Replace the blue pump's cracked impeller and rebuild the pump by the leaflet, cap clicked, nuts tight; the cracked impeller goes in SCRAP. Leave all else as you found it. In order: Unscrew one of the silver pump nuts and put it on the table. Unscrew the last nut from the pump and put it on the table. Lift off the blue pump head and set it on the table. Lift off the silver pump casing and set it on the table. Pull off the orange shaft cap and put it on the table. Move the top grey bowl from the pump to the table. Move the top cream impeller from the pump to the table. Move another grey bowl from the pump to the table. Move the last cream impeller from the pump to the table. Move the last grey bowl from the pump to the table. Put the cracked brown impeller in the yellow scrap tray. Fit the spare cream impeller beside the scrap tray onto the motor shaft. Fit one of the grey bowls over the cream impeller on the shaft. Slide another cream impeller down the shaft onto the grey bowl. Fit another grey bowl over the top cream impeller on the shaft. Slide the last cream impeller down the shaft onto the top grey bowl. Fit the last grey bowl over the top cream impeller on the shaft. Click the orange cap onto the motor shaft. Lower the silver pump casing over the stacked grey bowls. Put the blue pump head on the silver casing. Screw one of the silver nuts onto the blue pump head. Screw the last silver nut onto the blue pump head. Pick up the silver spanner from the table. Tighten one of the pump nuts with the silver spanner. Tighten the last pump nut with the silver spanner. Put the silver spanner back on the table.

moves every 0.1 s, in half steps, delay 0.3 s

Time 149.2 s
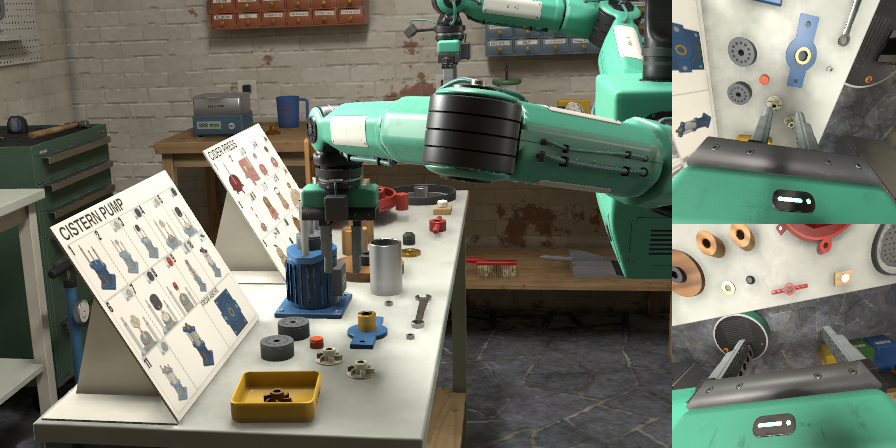C512 R562544781500600500518500598110e653507781 L500594591500600500598500482032e539529507

L515556437
L512542452
L509528466
L504512483
hold
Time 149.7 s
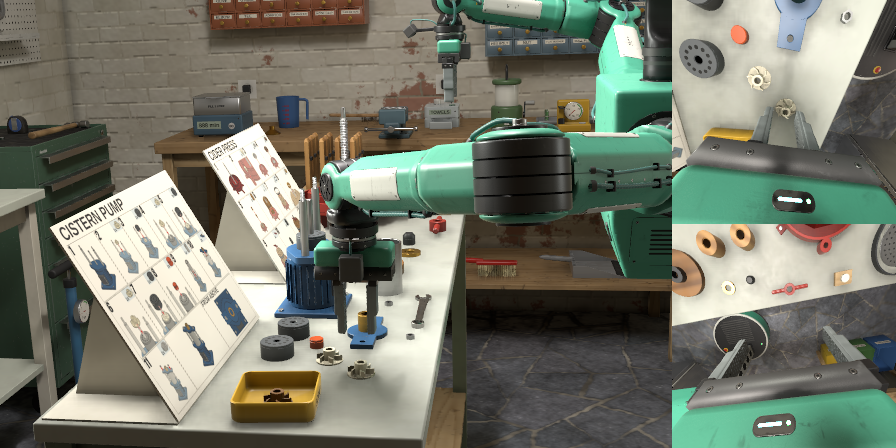C512 R562544781500600500518500598110e653507781 L504610574500600500598500482032e549538494

hold
hold
L503510498
L503522498
L502528499498500501500
L500528500
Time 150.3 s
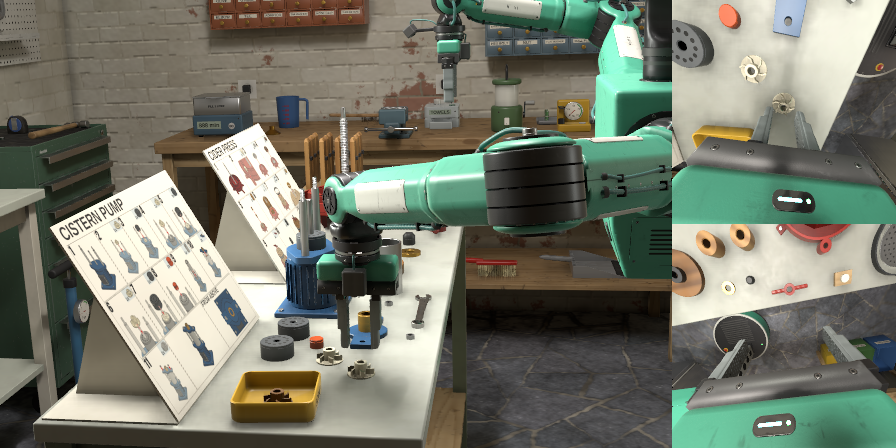C512 R562544781500600500518500598110e653507781 L504612572500600500598500482032e550539493

L500524500
L502516499
L502506499
L502502499
hold
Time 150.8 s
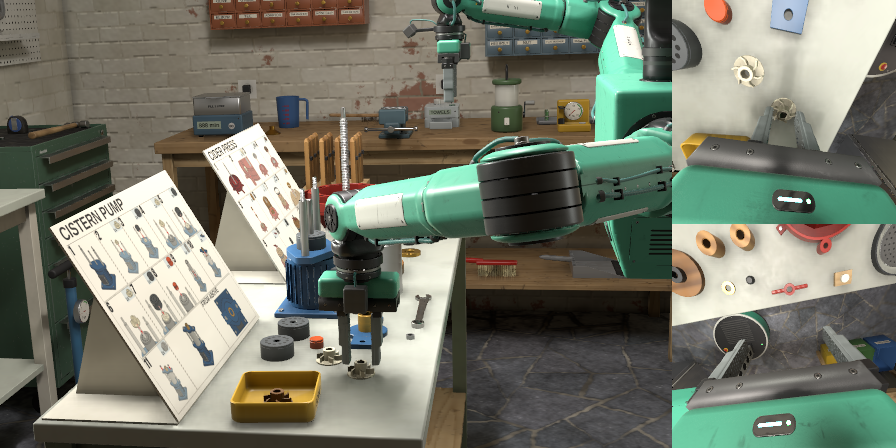C512 R562544781500600500518500598110e653507781 L504619572500600499598500482032e549542493

L502498499500500500468
hold
hold
hold
hold
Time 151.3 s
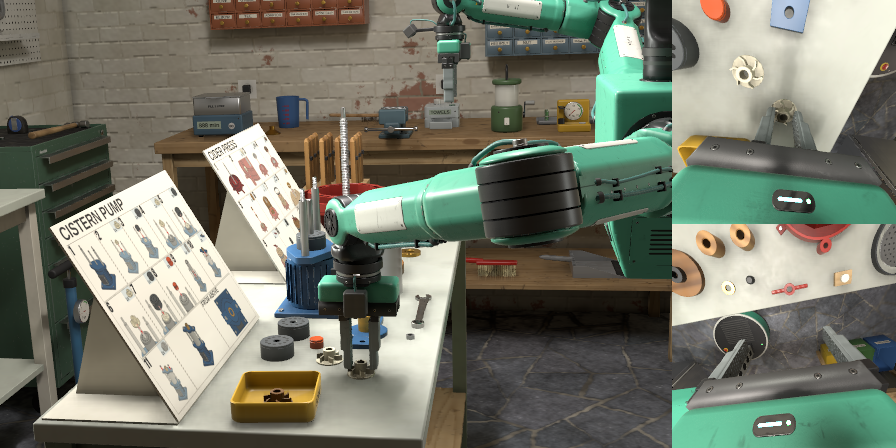C512 R562544781500600500518500598110e653507781 L504620572500600499598500482018e549542493

hold
L502482499e499486503
L500464504
L498442520
L495430536
L488426557
L485426571
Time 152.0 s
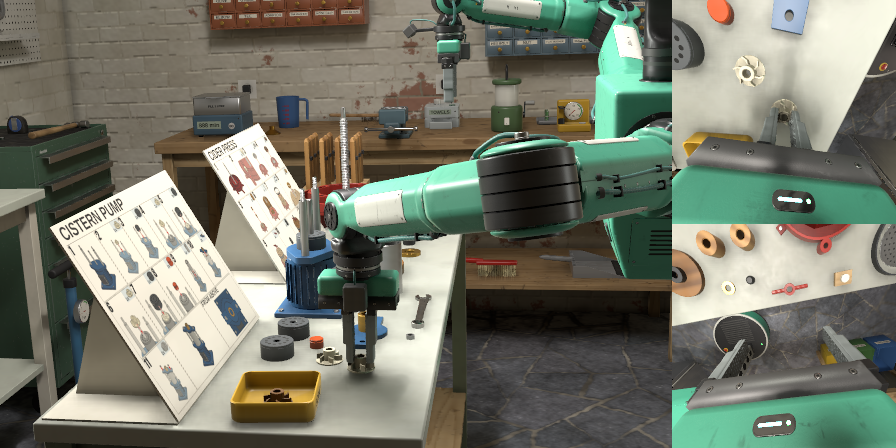C512 R562544781500600500518500598110e653507781 L504615573500600499598500482018e549538494

L485428578
L486428580503500501500e458460564
L485428578e461456567
L486428575
L486428575
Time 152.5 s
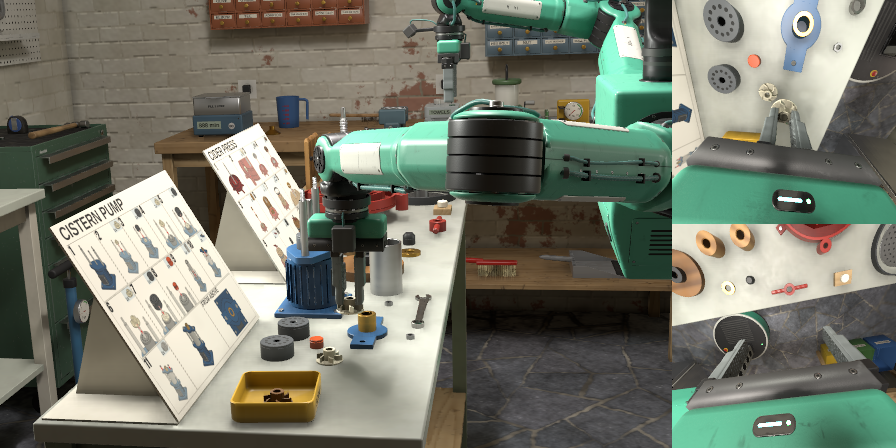C512 R562544781500600500518500598110e653507781 L500596590500600499598500482018e538529507

L485426578
L484428576
L486428575
L486428575e483460582
L485430578
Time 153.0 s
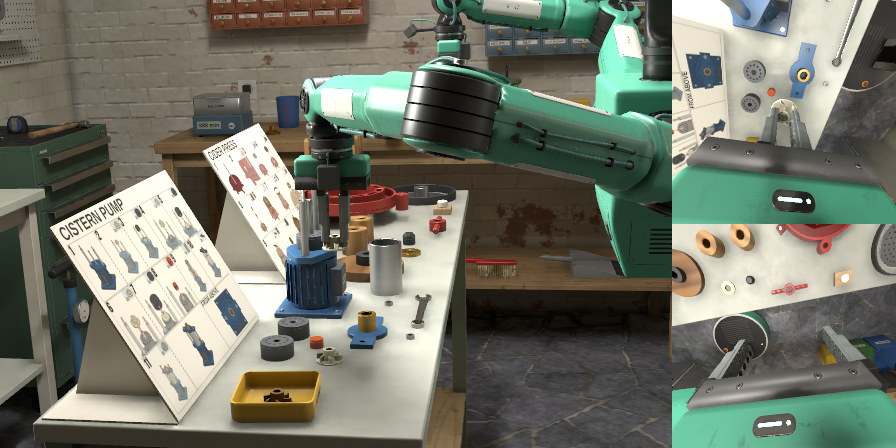C512 R562544781500600500518500598110e653507781 L495577610500600499598500482018e530519526

L484440583
L482452589
L481470597
L481488594500500500500
L486516575
